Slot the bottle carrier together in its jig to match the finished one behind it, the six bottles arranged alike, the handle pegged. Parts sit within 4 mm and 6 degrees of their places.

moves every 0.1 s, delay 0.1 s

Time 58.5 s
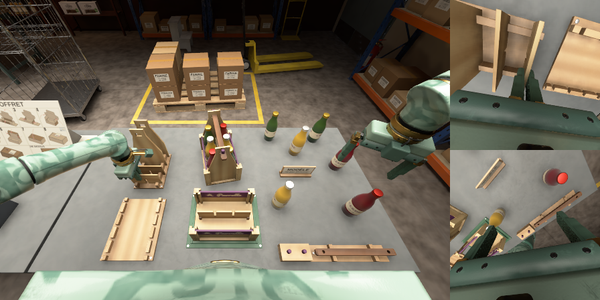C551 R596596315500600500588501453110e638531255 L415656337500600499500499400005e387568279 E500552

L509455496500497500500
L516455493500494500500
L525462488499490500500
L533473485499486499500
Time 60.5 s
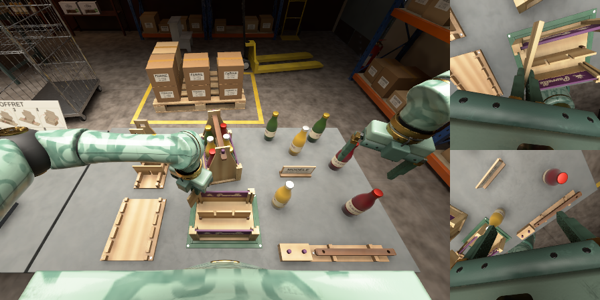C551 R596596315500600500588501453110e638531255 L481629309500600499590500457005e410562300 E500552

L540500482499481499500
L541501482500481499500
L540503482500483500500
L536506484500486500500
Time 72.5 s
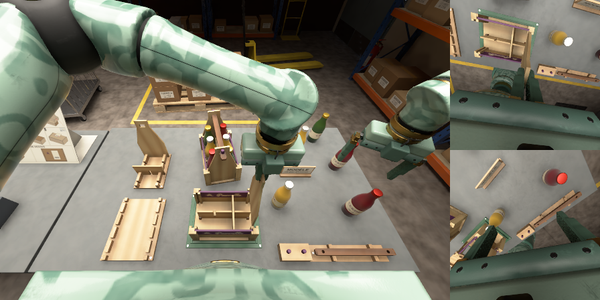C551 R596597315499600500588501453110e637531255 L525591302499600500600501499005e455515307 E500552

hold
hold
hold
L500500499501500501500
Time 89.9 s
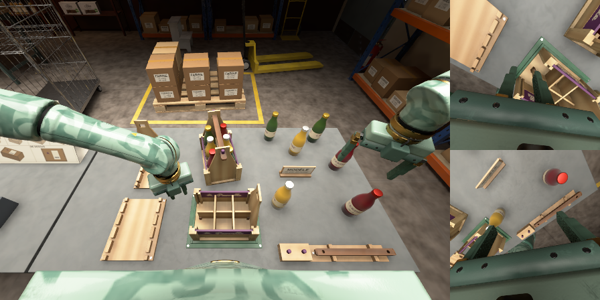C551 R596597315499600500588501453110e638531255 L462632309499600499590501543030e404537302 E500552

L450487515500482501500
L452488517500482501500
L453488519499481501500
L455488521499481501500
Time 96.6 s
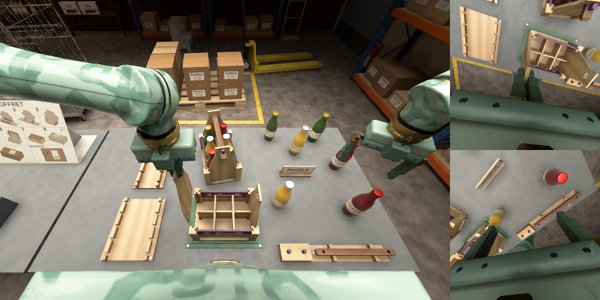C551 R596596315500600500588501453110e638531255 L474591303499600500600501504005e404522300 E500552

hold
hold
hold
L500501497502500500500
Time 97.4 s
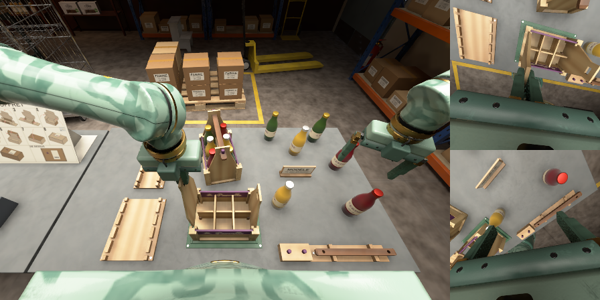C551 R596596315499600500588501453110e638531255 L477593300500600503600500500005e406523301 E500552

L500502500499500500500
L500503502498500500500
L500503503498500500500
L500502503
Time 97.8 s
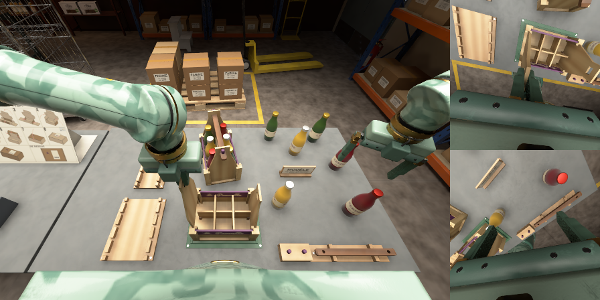C551 R596596315499600500588501453110e638531255 L477594300500600501600500500005e406524302 E500552

hold
hold
hold
L500508500500500500500
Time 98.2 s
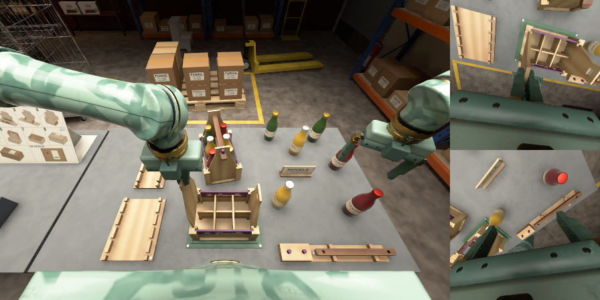C551 R596596315499600500588501453110e638531255 L477595301500600500600500500005e406525302 E500552

L500517501
L500525501
L499530500500500500500
L499533500
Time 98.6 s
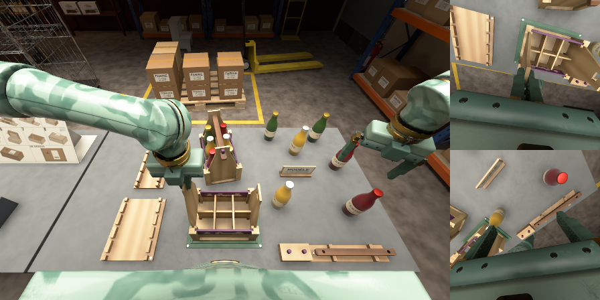C551 R596596315499600500588501453110e638531255 L477603301500600499600500500005e407529303 E500552

L499532500
L500525499
L500517499
L500508499
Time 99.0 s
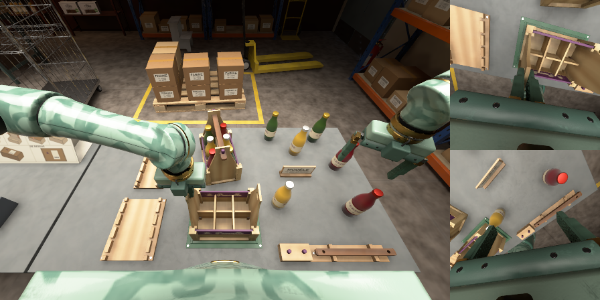C551 R596596315500600500588501453110e638531255 L477616301500600499600500500005e407539303 E500552

hold
L500500500
hold
L500500500500500500515
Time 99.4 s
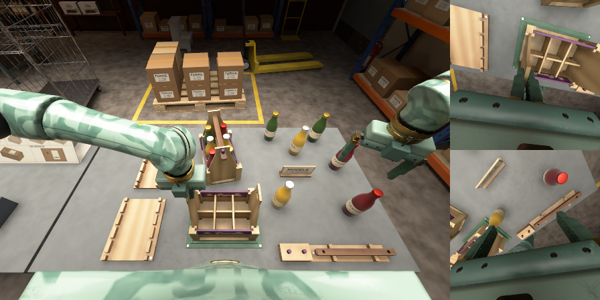C551 R596596315499600500588501453110e638531255 L477617301500600499600500500005e408540303 E500552

hold
hold
hold
hold
hold
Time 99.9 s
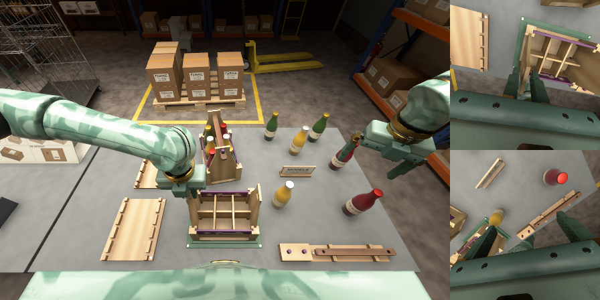C551 R596596315499600500588501453110e638531255 L477617301500600499600500500020e408540303 E500552

R499497506501499500460 L499492499500500500540
R498496514502499499460 L497483500500500500540
R495502524503498498460 L489475502500500500540e486485493
R494509533504497498478 L480473503500500500540
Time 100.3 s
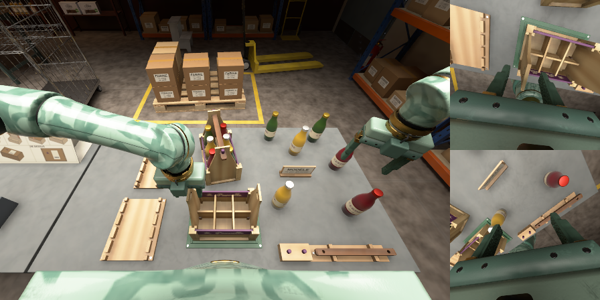C551 R596595318500600502589501453074e637531257 L476614301500600499600500500060e407538303 E500552

R492514542505495497500 L467476505500500500540
R492517548507494497500 L457481507499500500511
R491517550508494497500 L451486508
R491515551508494497500 L449490508
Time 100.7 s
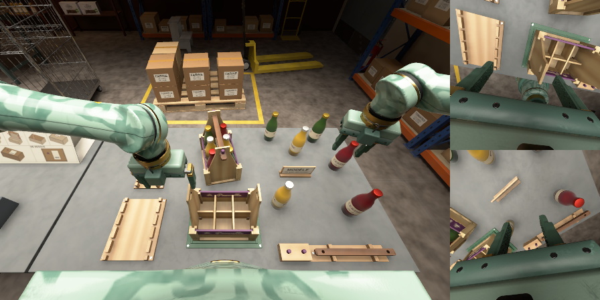C551 R593601332503600507591500458052e631530271 L466605303500600500600500500110e393532294 E500552

R491515551509494497500 L448492507500500501500
R492515552510494497500 L448492507
R492515552510493497500 L447492508
R491515552509493497500 L447493508
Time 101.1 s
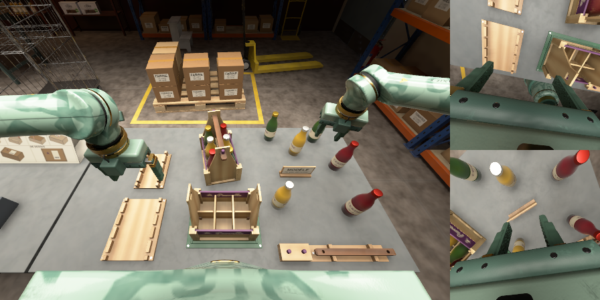C551 R589608353506598518594501466052e621534285 L445601306500600499600500500110e377532277 E500552

R491517551509494497500 L448493509
R491518550508494498500 L449492508
R492519543507495498500 L454493507
R494519535506496498500 L461496506
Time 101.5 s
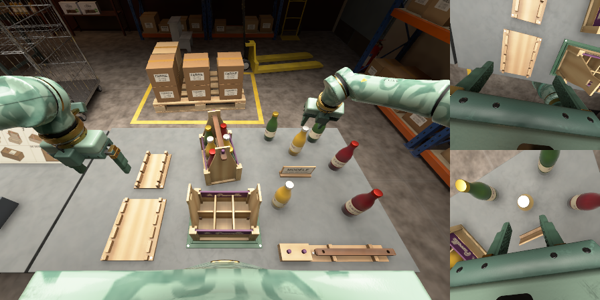C551 R585615375507595530597501475052e608541297 L423597310501600499600499500110e369533261 E500552

R496518524505498499500 L473502504
R498515514 L484506502
R500508506 L493505501
hold
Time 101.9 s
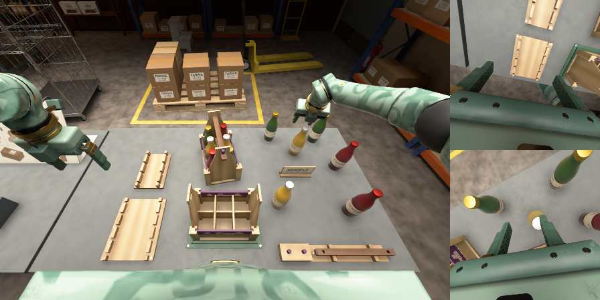C551 R582624388507593536598501479052e597548302 L408597313500600499600500500110e367534254 E500552

hold
L500500499
B500499501
B503494511
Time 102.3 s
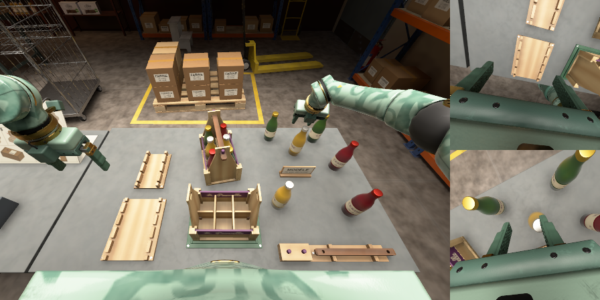C551 R582624389507593537598501479052e596549302 L407598313500600499600500500110e366535254 E500552

B507486528
R501501501500499500500 B511478544
B514473554
B514473554
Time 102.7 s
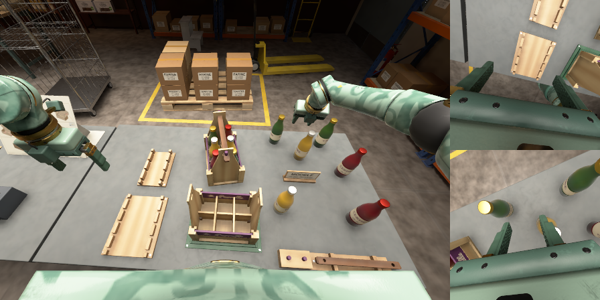C551 R583624389507593537598501480052e597549303 L407598313500600499600500500110e367535254 E500552

B511477545
B507486528
hold
hold
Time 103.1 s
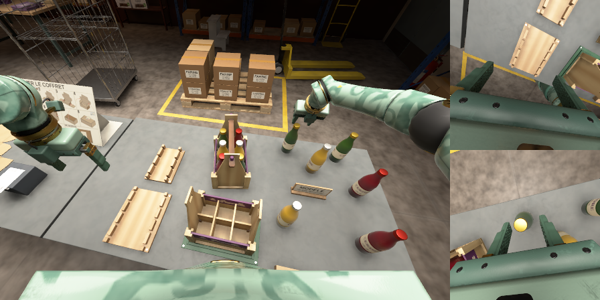C551 R582625389507593537598501480052e596549303 L407598313500600499600500500110e366535253 E500552

hold
hold
L501499500
hold
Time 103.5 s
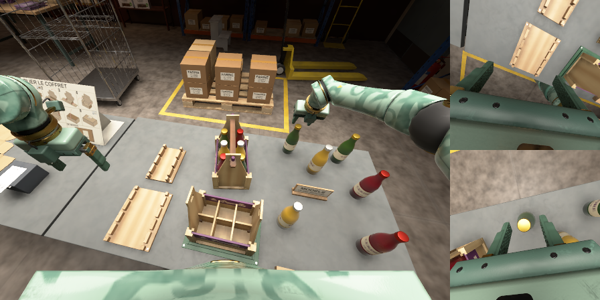C551 R582624389507593537598501480052e597549303 L407598313500600499600500500110e367535254 E500552

hold
R498504500
R496509501
R496514501
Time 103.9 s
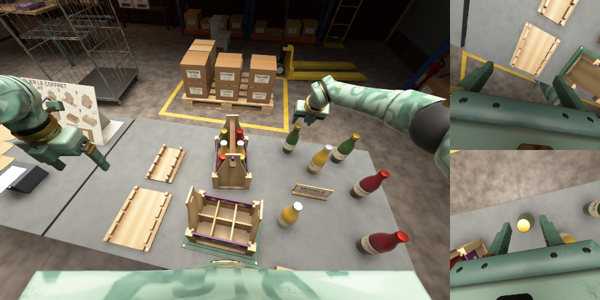C551 R582625389507593537598501480052e596549303 L407598313500600499600500500110e367535254 E500552

R498515500
R499513500
R500510499
R500505500501500500500
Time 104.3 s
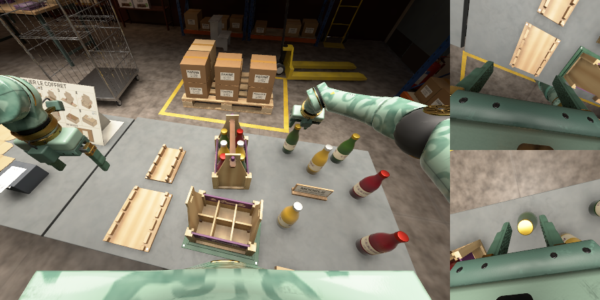C551 R581631389507593537598501480052e593553303 L407598313500600499600500500110e367535254 E500552

hold
hold
R500499499500500500460
R500499499500500500460
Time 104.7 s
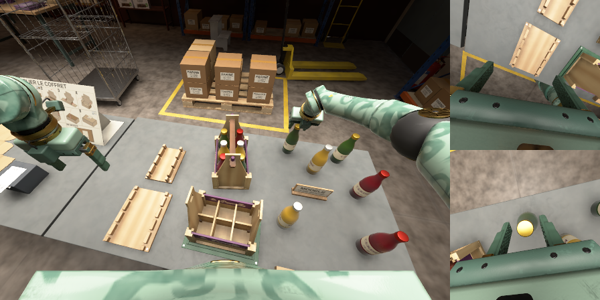C551 R581633389507592538598501480052e592554303 L407598313500600499600500500110e366535254 E500552

R500500499500500500466
R500500500
hold
hold
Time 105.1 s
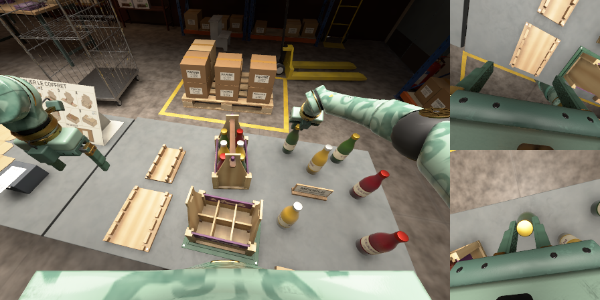C551 R581633389507592538598501480027e592554303 L407598313500600499600500500110e366535254 E500552

R500491499
R500480498
R500465496500499500500
R498455491500498500500
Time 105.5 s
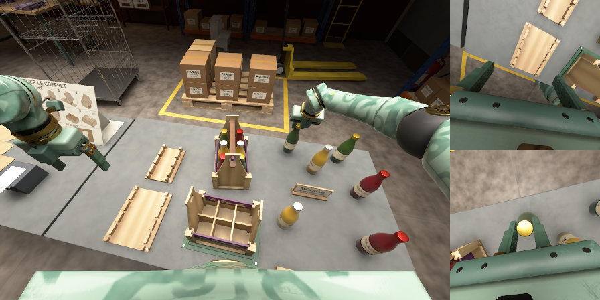C551 R581629389507593537598501480027e594552302 L407598313500600499600500500110e366535254 E500552

R495452481501495500500
R490454471501492501500
R486463461500489501500
R481473455499487501500
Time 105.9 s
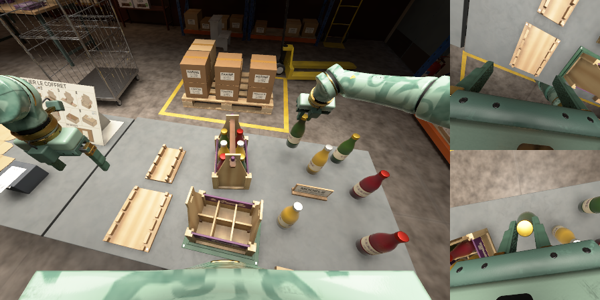C551 R579611382504592538599501487027e607539298 L407598313500600499600500500110e366535254 E500552

R476482451499484500500
R472489450500482500500
R467494451500481500500
R463495453500481501500
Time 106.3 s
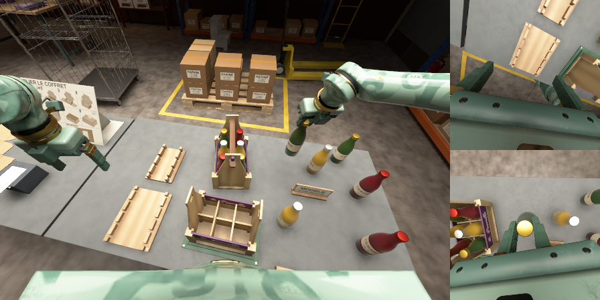C551 R571603365497592538600500506027e618532288 L407598313500600499600500500110e366535254 E500552

R460496457499480500500
R458497460499480500500
R456497463500480500500
R455497465500480501500
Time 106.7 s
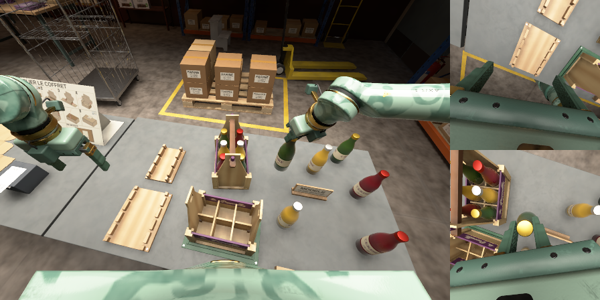C551 R553602344486593535593500537027e620531286 L407598313500600499600500500110e366535254 E500552

R454497467500480500500
R453497467500480500500
R452497468500480500500
R453497469500480500500
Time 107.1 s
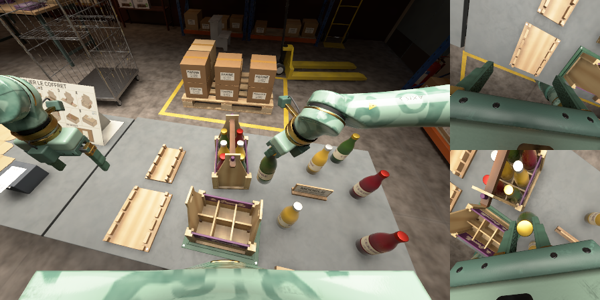C551 R537602331478592531581500559027e614530292 L407598313500600499600500500110e366535254 E500552

R453497468500480500500
R452496467500480501500
R453496466500481501500
R454497465500481500500
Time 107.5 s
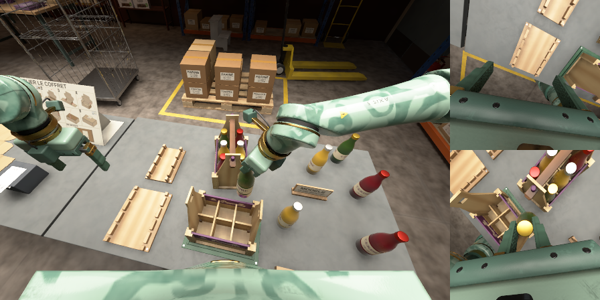C551 R517601318470593523560500580027e601530301 L407598313500600499600500500110e366535254 E500552

R455497464500482500500
R456498463500483500500
R461500465500485500500
R467501469500488501500
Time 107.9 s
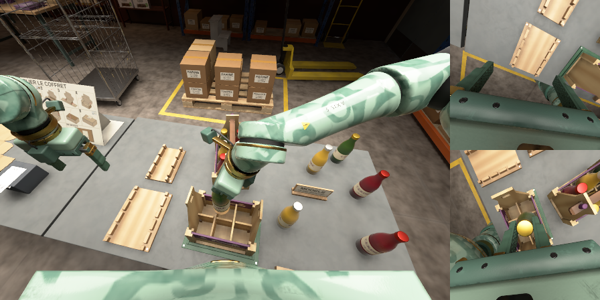C551 R497600302465593514537500593027e582529308 L407598313500600499600500500110e367535254 E500552

R477504477500491501500
R486506485500495500500
R494504493500498500500
hold
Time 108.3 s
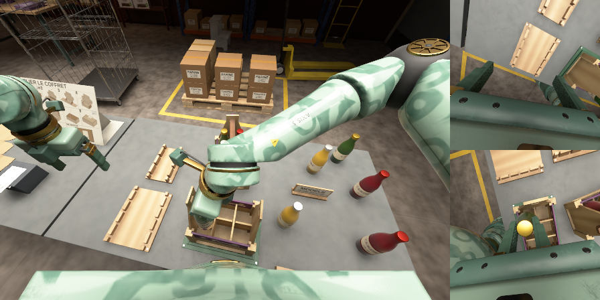C551 R484603290463592508521500598027e570531311 L407598313500600499600500500110e367535254 E500552

hold
hold
hold
R496504501
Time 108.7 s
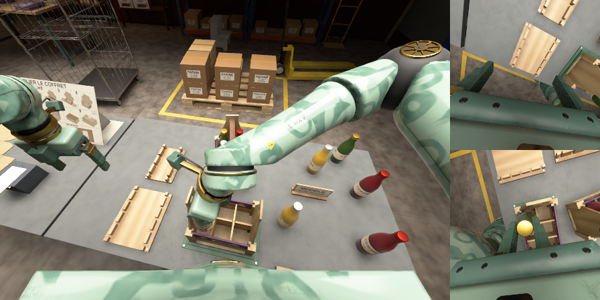C551 R483603290463592508520500598027e569532311 L407598313500600499600500500110e367535254 E500552

R493510502499500500500
R495518501
R499524500
R501529499
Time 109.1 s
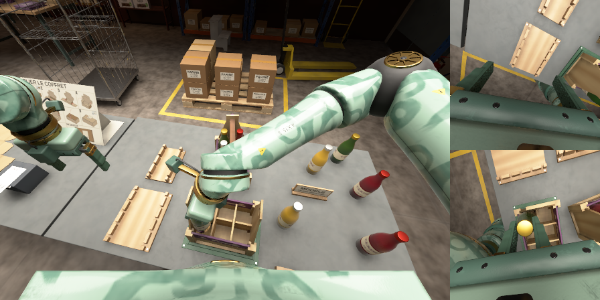C551 R481608290463592507520501598027e567535311 L407598313500600499600500500110e367535254 E500552

R502532498
R501531499
R501528499
R501521499e499518497
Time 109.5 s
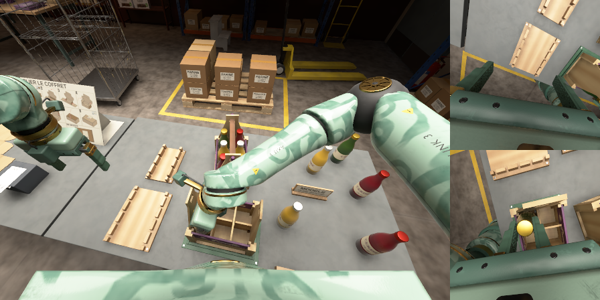C551 R481623290462592507520501598027e565544311 L407598313500600499600500500110e367535254 E500552

R501514499
R501506499
R501501499
hold
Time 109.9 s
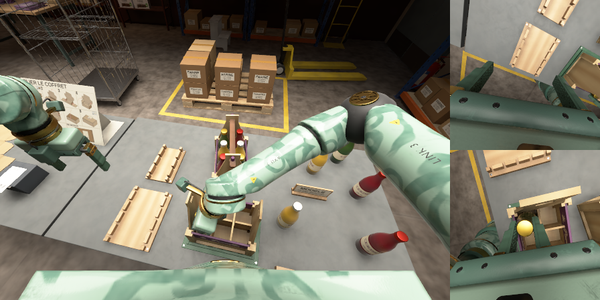C551 R481628290462592507520500598027e565550310 L407598313500600499600500500110e366535254 E500552

hold
R500502499500500499514
hold
hold
hold
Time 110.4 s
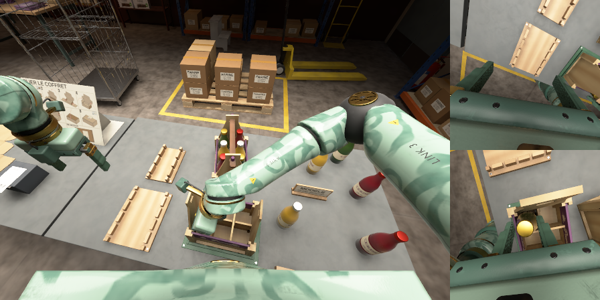C551 R481629290463593507520500598041e565550310 L407598313500600499600500500110e367535254 E500552

R501499500
hold
hold
hold
R502492500500500500511
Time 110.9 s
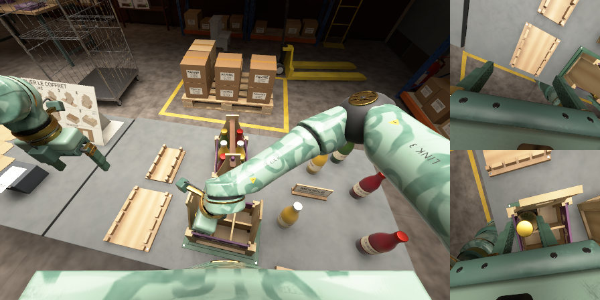C551 R481629290463593507520501598041e565550310 L407598313500600499600500500110e367535254 E500552

R505483502500501500500
R516478505500505499500
R527478508499509498500
R539484512499513498500
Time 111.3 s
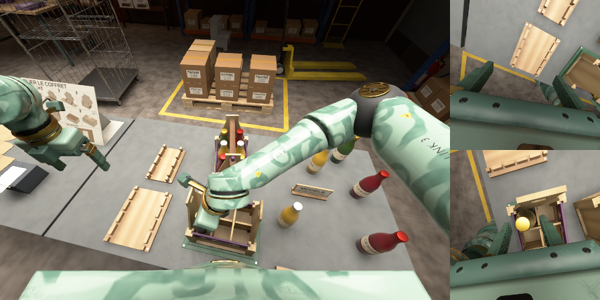C551 R484623291464593508523500597052e568546310 L407598313500600499600500500110e367535254 E500552

R547490516499516497500
R549496518498517496500
R548499520498518496500e542495488
R546501520498519496500
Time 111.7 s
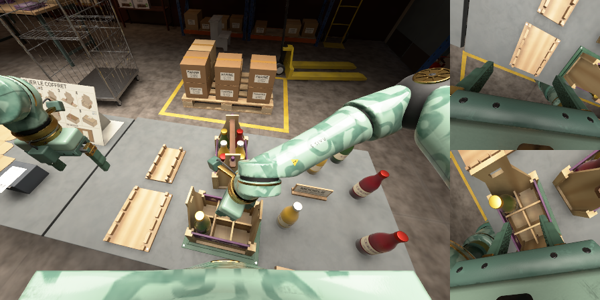C551 R502618298470594514543501590052e584539308 L407598313500600499600500500110e366535254 E500552

R544501520498519496500
R542501521498518497500
R542502522497518497500
R541502523497518497500
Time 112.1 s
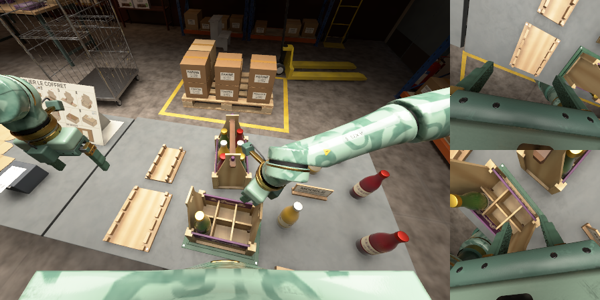C551 R521618307478596518566501575052e600538302 L407598313500600499600500500110e367535254 E500552

R539501523497519497500
R538501523497519497500
R537501523497518497500
R537501523497518497500
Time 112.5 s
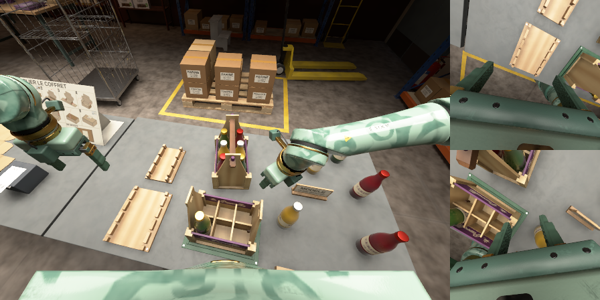C551 R538619317487598518584501554052e611536295 L407598313500600499600500500110e366535254 E500552

R537501524497518498500
R536501524497518499500
R537501524496518499500
R537501524496518498500
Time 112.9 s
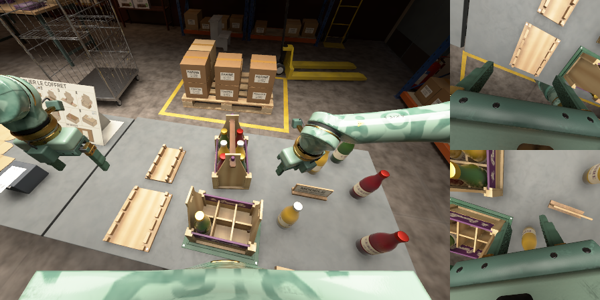C551 R552620326493599516594501533052e617535290 L407598313500600499600500500110e366535254 E500552

R537501525497519499500
R537501525497519499500
R538501524496518499500
R539501524496518500500
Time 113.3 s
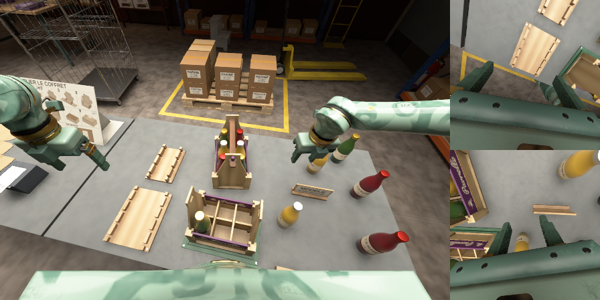C551 R570620338499599511600501503052e619536287 L407598313500600499600500500110e366535254 E500552

R540502525497518500500
R542502526497518500500
R543503526497518500500
R540505523497516501500
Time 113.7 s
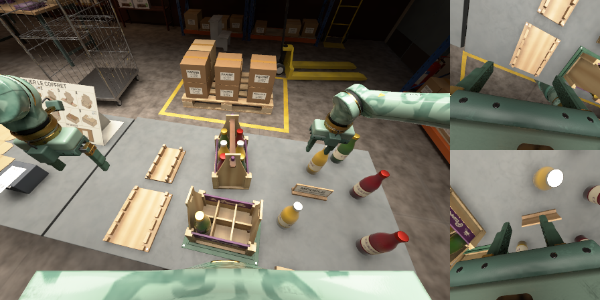C551 R587621349500600505597501476052e619537288 L407598313500600499600500500110e366535254 E500552

R535506520498513501500
R526507515499509500500
R516508509500505499500
R507506504500502499500
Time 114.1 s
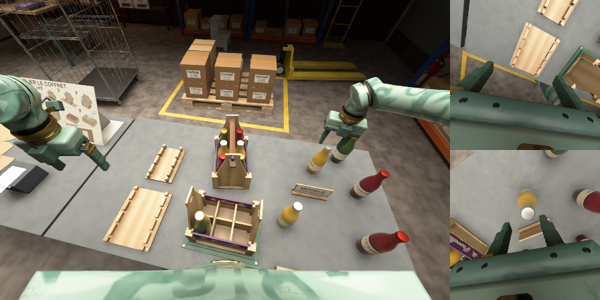C551 R601623357499600501591501458052e615541291 L407598313500600499600500500110e366535254 E500552

R502502501
hold
hold
R500508500
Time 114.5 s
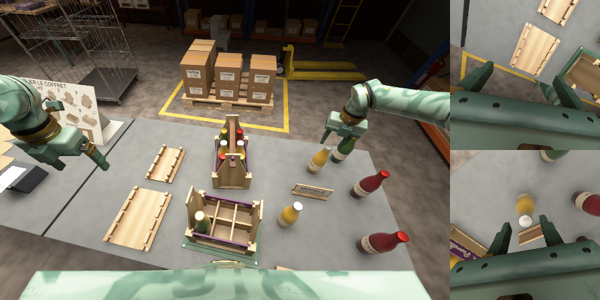C551 R603626359499600500590501456052e614543292 L407598313500600499600500500110e366535254 E500552

R501515500
R500517499
R500514499
R500509499
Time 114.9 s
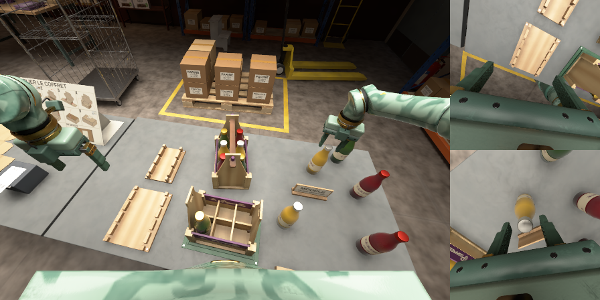C551 R604630359499600500590501456052e612546293 L407598313500600499600500500110e366535254 E500552

R500503500
hold
R500499500500500500460
R500499499500501500460
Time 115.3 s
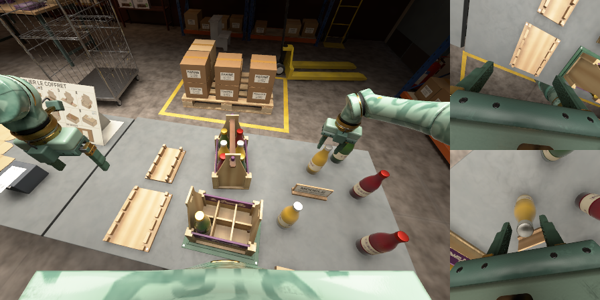C551 R604633359499600500590501456052e611547293 L407598313500600499600500500110e366535254 E500552

R500499499500501500469
hold
hold
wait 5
R500489499
